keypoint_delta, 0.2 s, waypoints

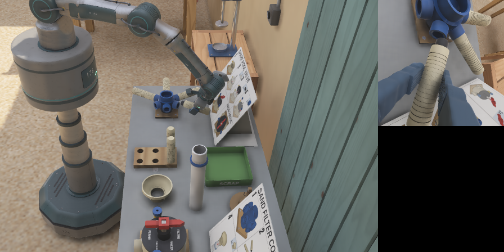R 70 1106 1436, -23 81 54, 41 -43 81, 32. Base. Camera 1192, 2 65 76, 100 -3 0

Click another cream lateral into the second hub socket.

R500505499511485527486513475 B500500500
